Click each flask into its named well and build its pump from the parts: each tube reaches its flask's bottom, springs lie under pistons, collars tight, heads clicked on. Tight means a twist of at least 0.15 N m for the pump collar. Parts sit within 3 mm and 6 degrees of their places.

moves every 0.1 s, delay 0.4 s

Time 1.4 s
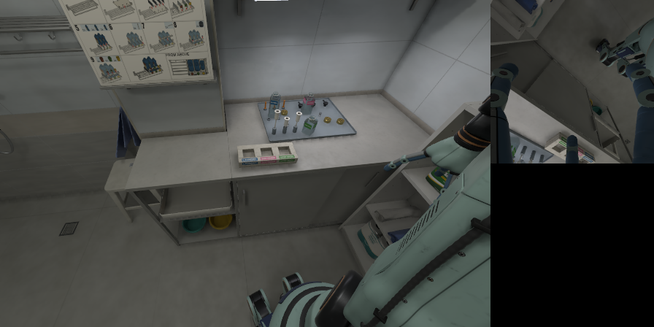C549 R622607325501600500407501464142t500418647i571541647m429541647e558512276

hold
R500497500
R500490501e500490500
R500481501e501480500
R499476502501500500500e501474499
R499475502e501474499
R500476500e502475499
R500482499e504476500
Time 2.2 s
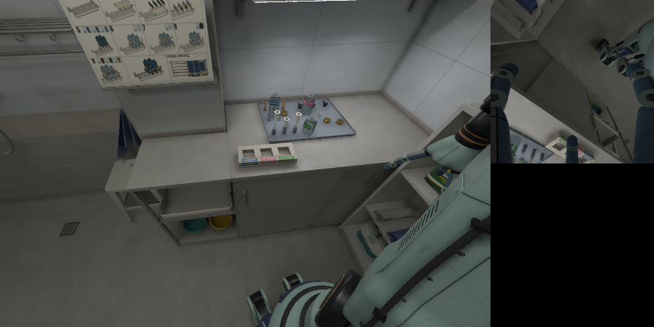C549 R622606325501600501407501464142t500418647i571541647m429541647e557511276

R500491499499500500500e505480502
R501498499
hold
hold
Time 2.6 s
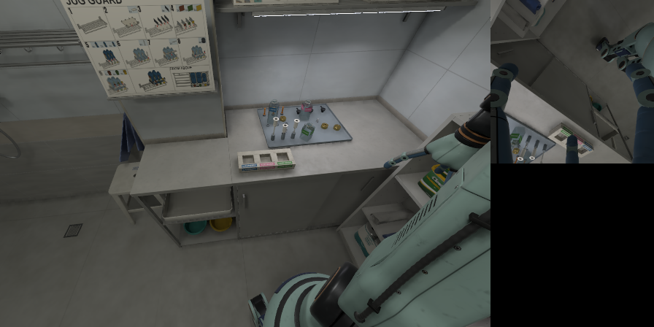C549 R622606326501600502407501464142t500418647i571541647m429541647e558510276

hold
hold
R487500505t500511500i491495500m509495500
R474500508499501500500t500512500i490494500m510494500
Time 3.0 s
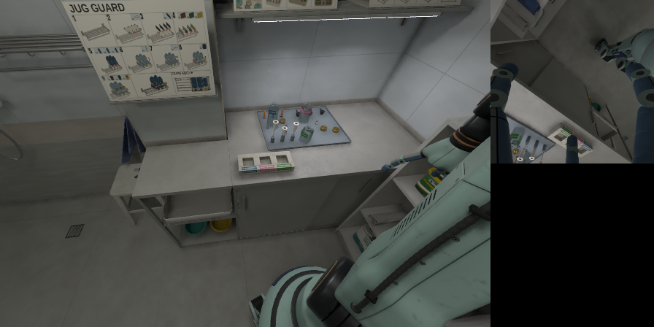C549 R622608326501600501407501464142t500418647i571541647m429541647e559510277

R460500511500503500500t500510499i491495499m509495499
R449500515500505500500t500507499i491495499m509495499
R442501517500508500500t500506500i490495500m510494500
R440502518500510500500t500506500i489494500m511494500
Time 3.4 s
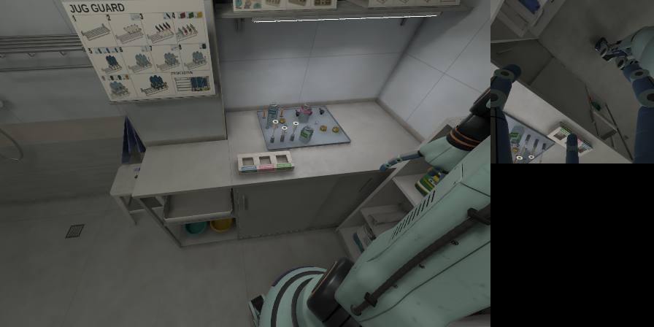C549 R615608328501600500406501465126t500429647i562535647m438535647e556510276

R438502519500511501500t500506500i489494500m511494500
R438502519500511501500t500507500i490494500m510494500
R438502518500511501500t500508500i490494500m510494500
R438503518500511502500t500508500i490494500m510494500
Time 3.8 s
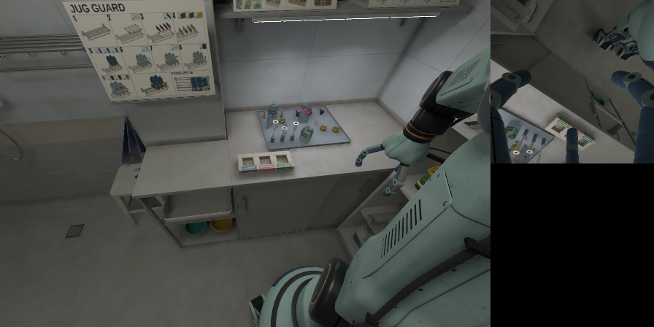C549 R593609335502600500403502475106t500436647i551530647m449530647e547508271

R438503519500510502500t500509500i490494500m510494500
R437504519500510501500t500509500i490494500m510494500
R437505519500511501500t500511500i496497500m504498500
R437505520501511501500t500512500i496497500m505497500
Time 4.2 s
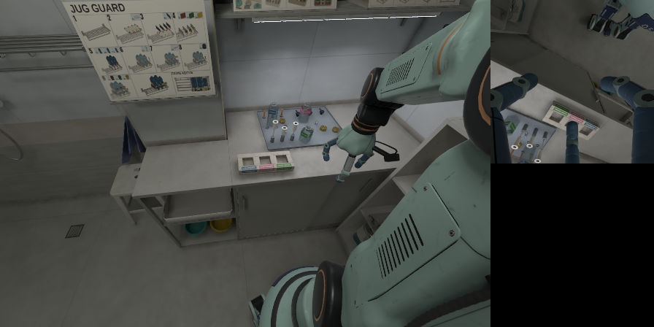C549 R562610344502600500400502494077t500447646i537522647m463522647e543508269

R438507520501511501500t500512500i496498500
R438508519500511502500t500503500i494497499m506497499
R437509519500511502500t500513496i480489492m520489492
R439511519501510501500t500505499i495497498m505497498
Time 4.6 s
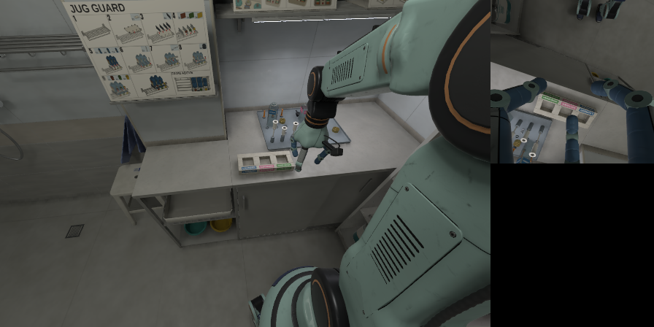C549 R538612351502600500400502508059t500459647i531518647m469518647e540509275

R445514517501507501500t500514496i487492495m513492495
R453517515500505501500t500497502i510506504m490506504
R469517510
R483515506
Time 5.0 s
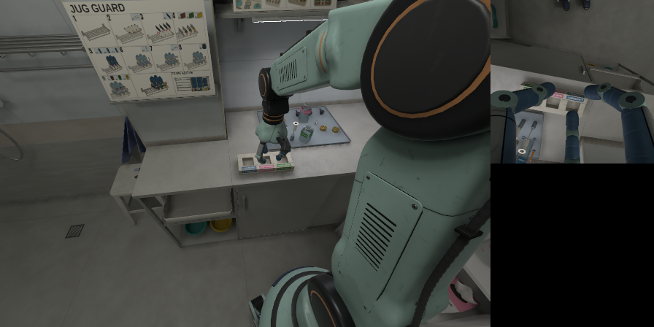C549 R511616360502600500403502523030t500471644i517510642m483510643e533513286

R493509503
hold
hold
Rm499500500
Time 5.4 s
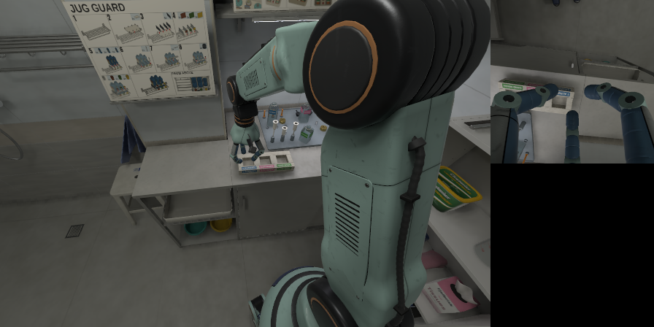C549 R497623364501600499404501528044t500469646i526515646m474515646e526518295

hold
B501498500
B502495500
R500500501 B503491500
B504488500
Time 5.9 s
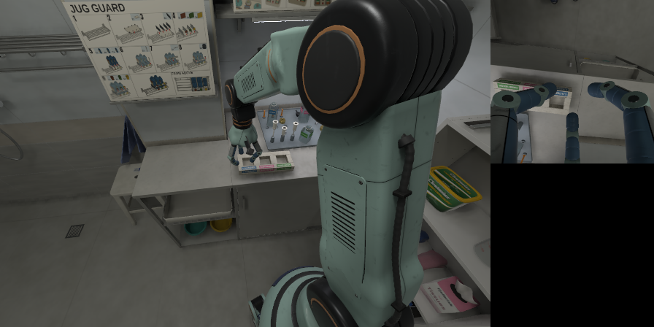C549 R496624364501600500404501528047t500468646i527516646m473516646e526518296

B506485500
B507481500
B508478500
B509476500
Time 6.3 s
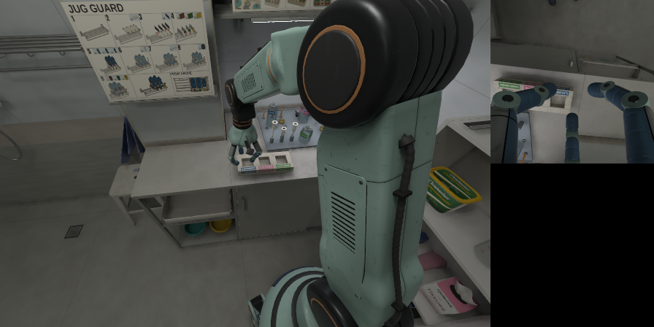C549 R496624364501600500404501528047t500468646i527516646m472516646e526518296

B510473500
B511470500
B511468500
B512467500
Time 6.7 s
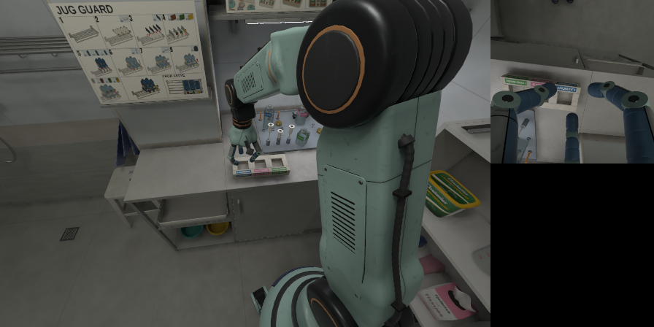C549 R496624364501600500404501528047t500468646i527516646m472516646e527518297

B513465500
B513464500
B513463500
B514461500
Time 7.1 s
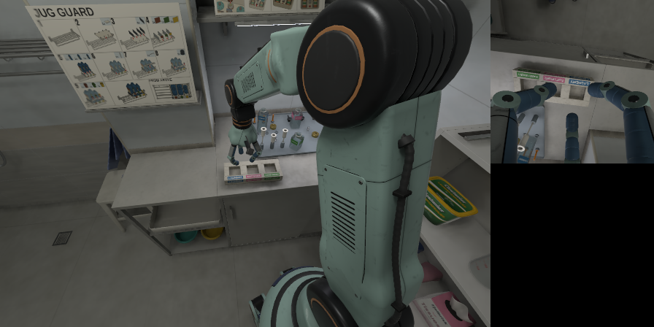C549 R496624364501600500404501528047t500468646i527516646m472516646e528518297

B514461500
B514462500
B514462500
B514463500
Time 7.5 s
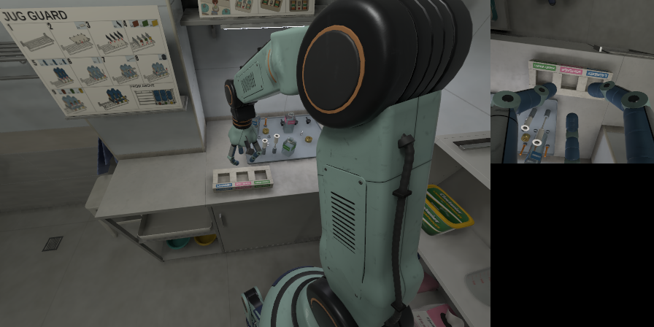C549 R496624364501600500404501528047t500468646i527516646m472516646e526518296

B513464500
B513465500
B512466500
B512468500
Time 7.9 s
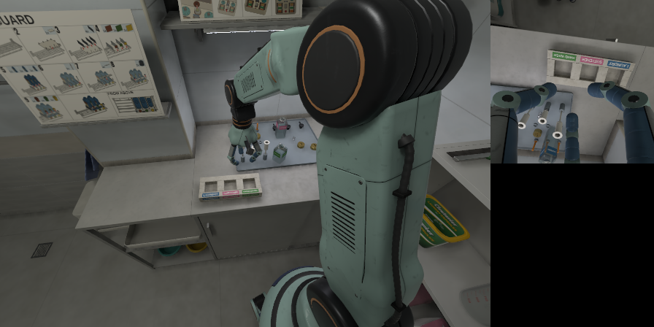C549 R496624364501600500404501528047t500468646i527516646m472516646e528518297

B511470500
B510473500
B509476500
B508479500
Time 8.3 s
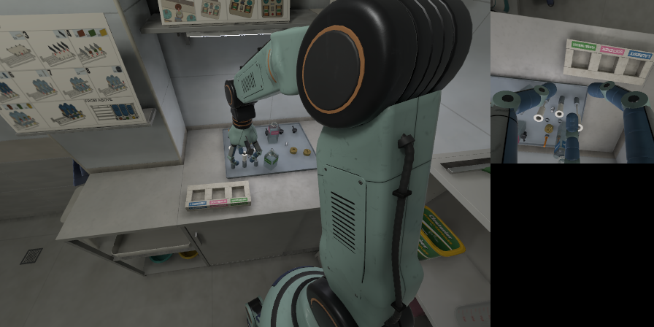C549 R496624364501600500404501528047t500468646i527516646m472516646e526518296

B506481500
B505484500
B504488500
B503492500
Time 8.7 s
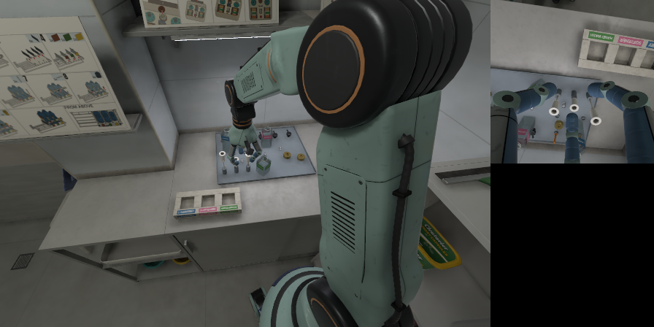C549 R496624364501600500404501528047t500468646i527516646m472516646e526518296

B502495500
hold
hold
hold
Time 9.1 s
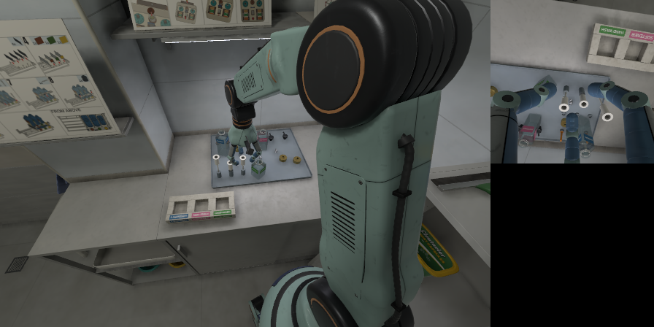C549 R496624364500600500404501528047t500468646i527516646m472516646e526518295

R510505502m501500500
R522512506t500509497i489494496m511494496
R535519510500502500500t500504500i497498500m503498500
R544524512500503500500t500510497i487492495m513493495
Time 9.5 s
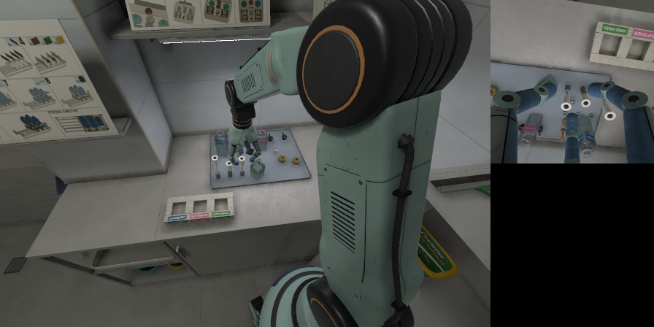C549 R496624364501600500404501528047t500468646i527516646m472516646e526518296

R551528513500503500500t500497501i502501501m498501501
R553531513500503500500t500497502i504502502m496502502
R554533513501503500500t500496502
R553534514501503500500
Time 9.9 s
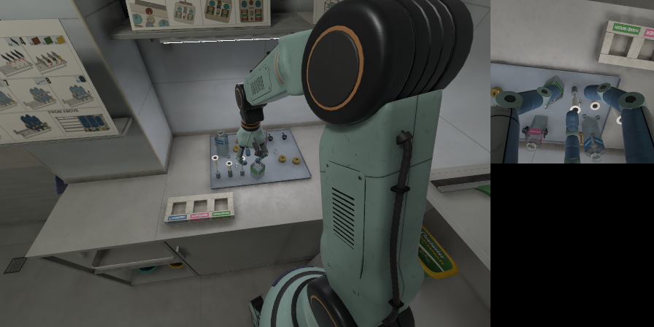C549 R510631368500600499405500530032t500475645i520512645m480512645e530519300

R552536513501503499500
R549538513500503499500
R542538511500503500500
R533536509501503500500
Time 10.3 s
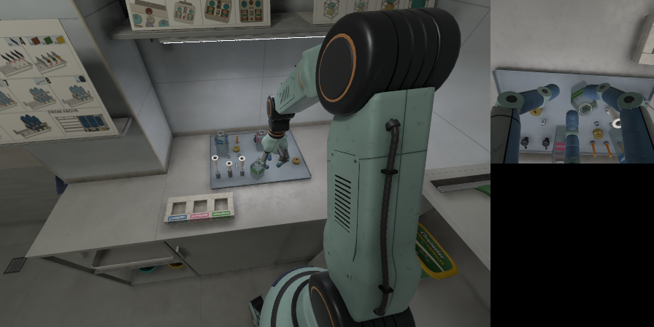C549 R533646374499600500406499534039t500472647i524514646m476514646e538525310

R521530506
R510521503
R503511500
hold
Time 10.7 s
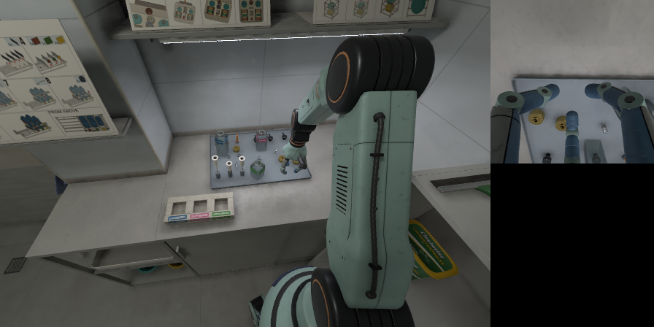C549 R551660378499600499407499538039t500472647i524514646m476514647e546535321

hold
R500500500
R500502500
R499510500
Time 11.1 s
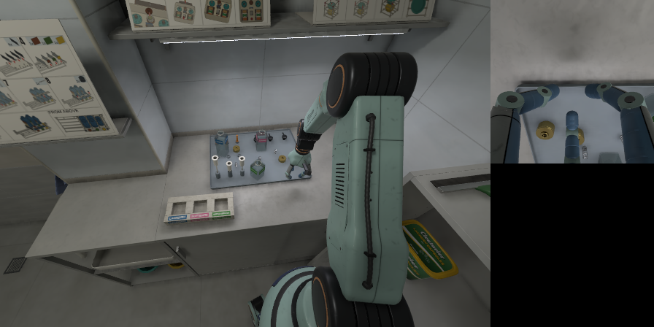C549 R555668379499600500408499539039t500472646i524514646m476514647e548538324

R498519499
R498524499
R498524499
R499519498
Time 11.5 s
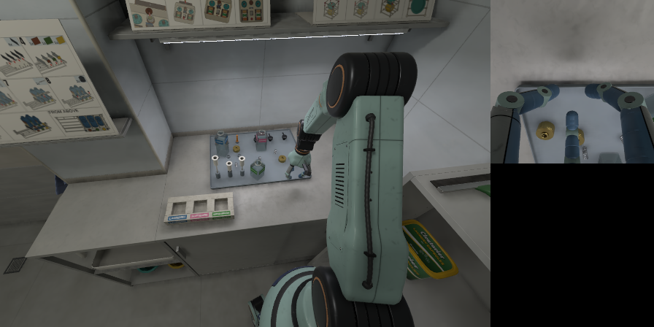C549 R555669379500600500408500539039t500472646i524514646m476514647e548539325

R500514497
R501507493
R501503489
R500502486
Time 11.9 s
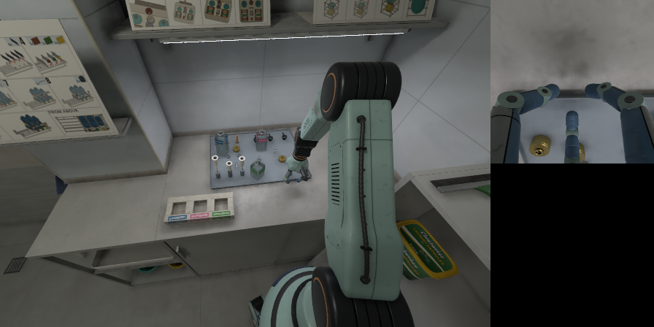C549 R554679379500600500408500539039t500472646i524514646m476514647e548545330

R499502484
R499502483m503499500
R499502482m506498500
R500502481m507497499
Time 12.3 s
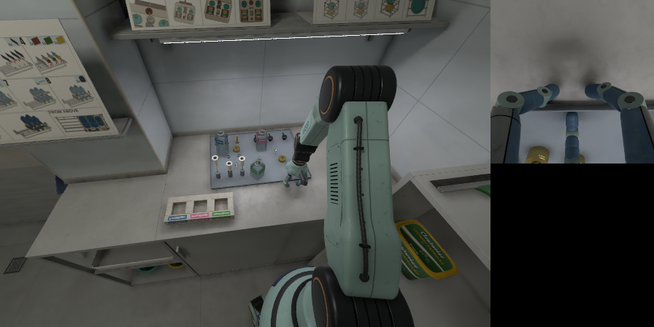C549 R554681375500600501408499539041t500472646i524514647m473515647e548544330

R500502482m508497499
R499503483m509496499
R499502484
R499502489m508496499
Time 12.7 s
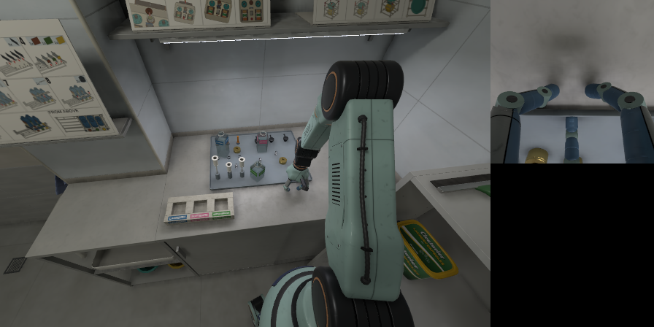C549 R554681369500600501408499539043t500472647i524514647m471516647e548541327

Rm508496499
R501502501m507497499
R501502504
hold
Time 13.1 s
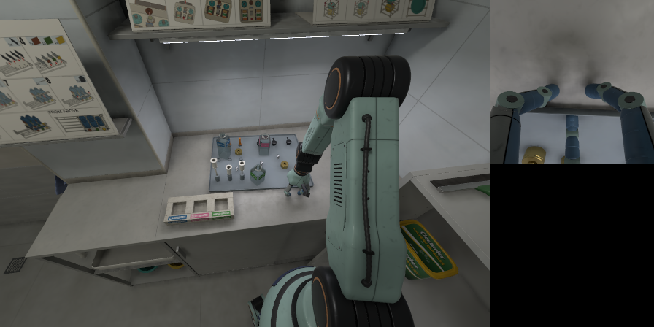C549 R553681363500600501408499539040t500472647i524514647m475515647e548539326

R500502500m502498499
hold
Rm500498500
R500499499t500496500i504502500m496501500
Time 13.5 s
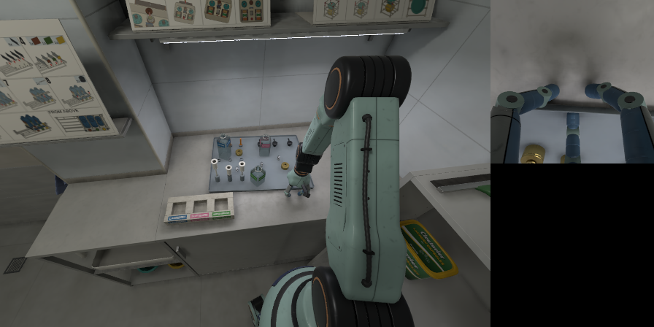C549 R554681364500600501408499539037t500472647i524514647m480513646e548540326

R500491499m494501500
R500481500m494502500
R498474502m496502501
R494470504500501500500
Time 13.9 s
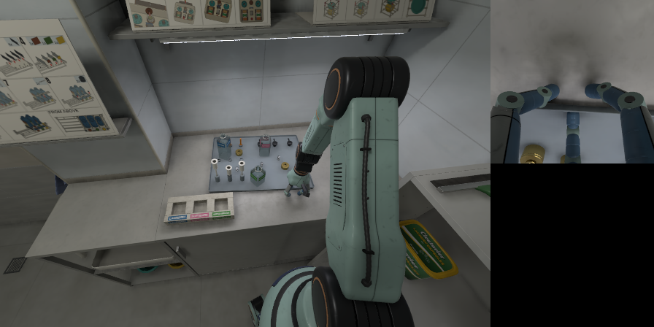C549 R554681364500600501408499539037t500472647i524514647m479513646e548540326

R484465511500503500500
R473463518500504500500
R463464525500507500500
R457467530501509500500
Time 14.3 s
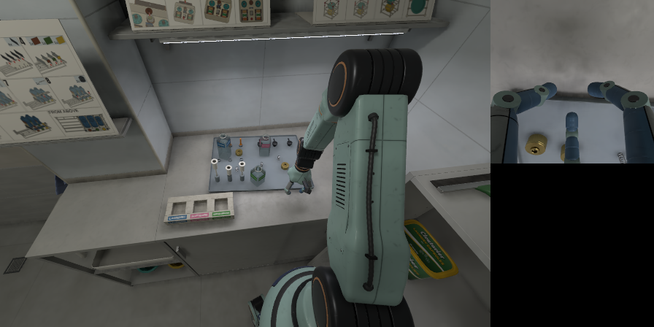C549 R552670365500600501408499539047t500468647i528516647m473515647e546533320

R454471533501509501500
R452474533501509501500
R452477533501509501500
R451478534502509502500
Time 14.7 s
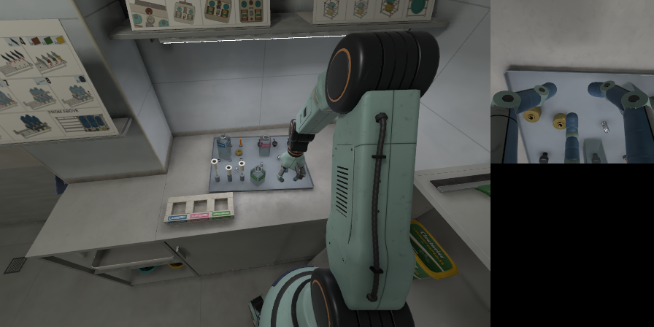C549 R537654375500600502412499548047t500468647i528516647m473515647e539529315

R450480535502510502500
R450483535502510501500
R449485535502509501500
R449487535502509502500
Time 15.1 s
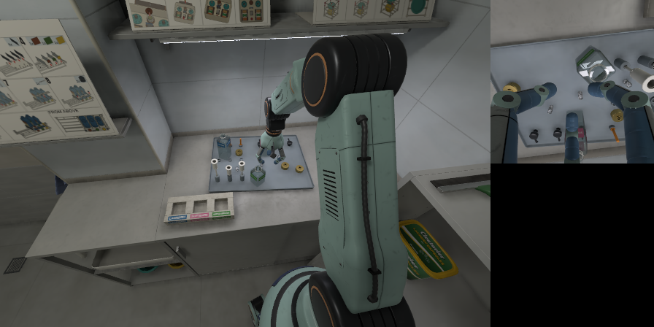C549 R516643390499600503420497560047t500468647i528516647m473515647e530532317

R448489536502509502500
R449493535501508502500
R455499531501506501500
R463505526501504501500
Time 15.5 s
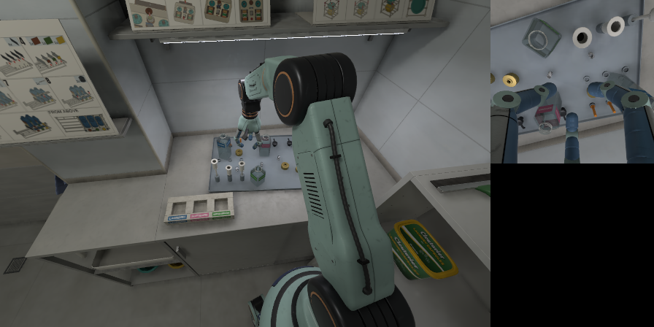C549 R494636406498600506430495571047t500468647i528516647m473515647e520543325

R476510517
R488513509
R496508505
hold
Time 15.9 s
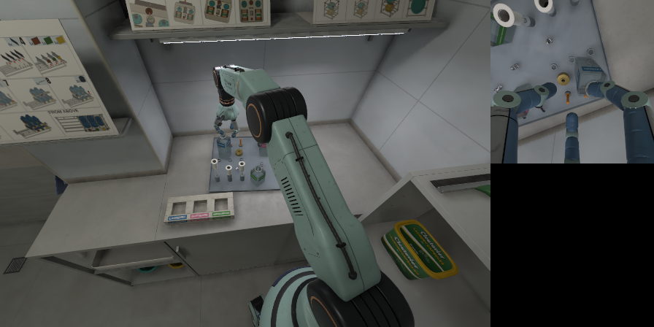C549 R476634418498600506437494577047t500468647i528516647m473515647e509567335

R500500501501500500500
hold
hold
R502510501
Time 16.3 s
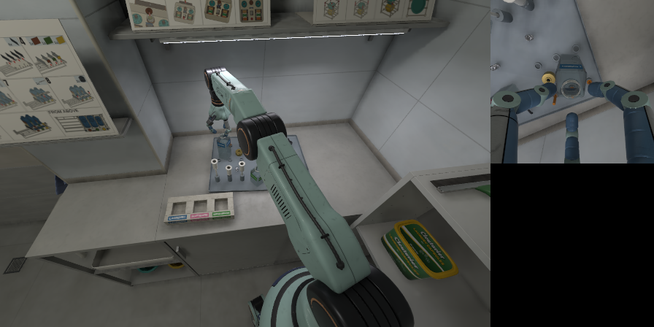C549 R471638422497600507438493578047t500468647i528516647m473515647e507577338

R502518503500501501500
R502519502
R501515501
R500508500
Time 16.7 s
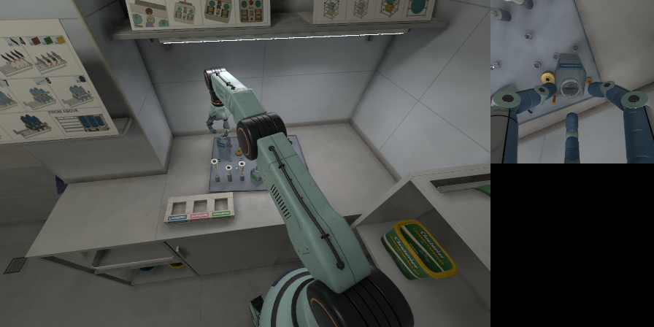C549 R471640422497600508438492578047t500468647i528516647m473516647e507576338

hold
hold
Rt500505500i496498500m505498500
hold
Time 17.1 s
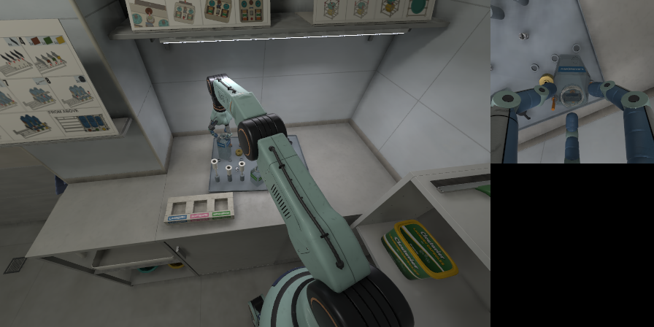C549 R471646422497600508438492578047t500468647i528516647m473515647e508578338

Rt500499500i496498500m505497500
Rt500497500i496498500m505497500
Ri496498500m505497500
Ri496498500m505497500
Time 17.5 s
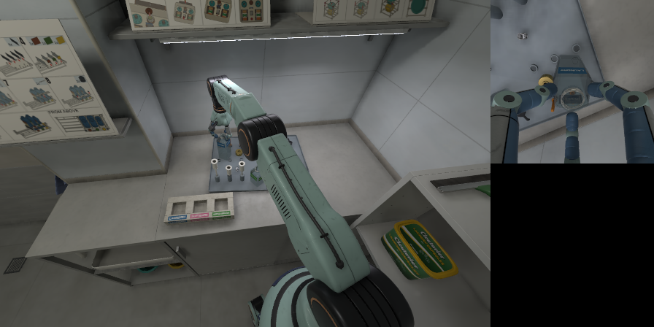C549 R471646422497600508438492578040t500472647i525514647m476514647e508578338

Ri496498500m505497500
Ri496497500m505497500
Rt500506498i493496497m508495496
Rt500518494i479488488m521488487
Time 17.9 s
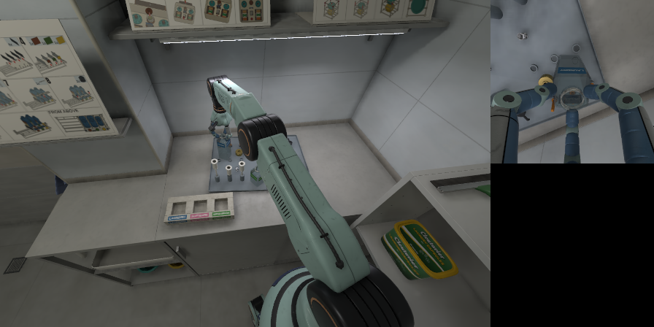C549 R471646422497600508438492578035t500469647i521512647m481511647e508578338

Rt500528487i469483477m530483475
Rt500531483i466481471m533481470
Ri468480472m531482472
Ri469480473m531482473
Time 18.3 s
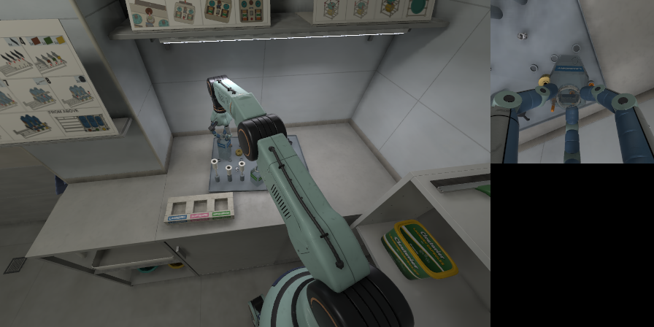C549 R471646422497600508438492578023t500473646i515509645m488507644e508578338

Rt500529484
Ri469479473
hold
Rt500516494i483488489m517490489
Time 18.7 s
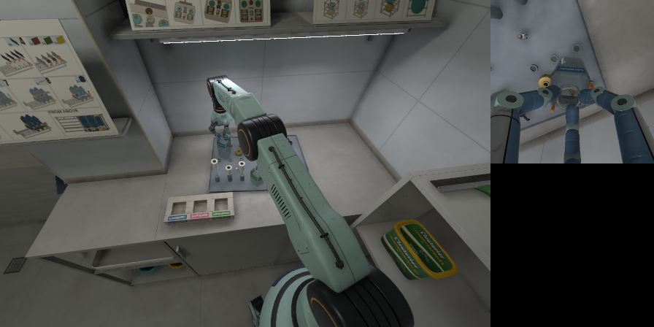C549 R471646422497600508438492578021t500474645i514510644m489507644e508578338

Rt500501500i499500500m501500500
Rt500498500i501501500m498501500
Rt500497500i502501500m498501500
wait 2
Rt500501500
Rt500504500
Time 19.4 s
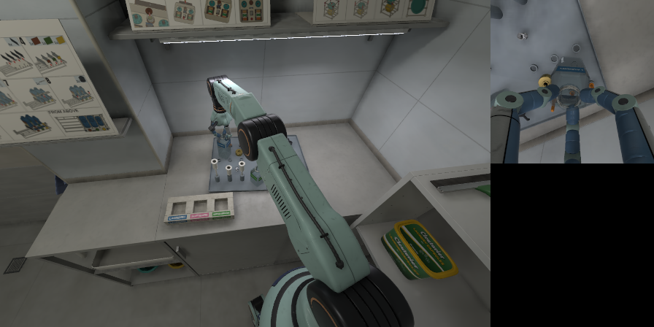C549 R471646422497600508438492578027t500471646i516511645m486508644e508578338

Rt500505500
Rt500504499
hold
hold
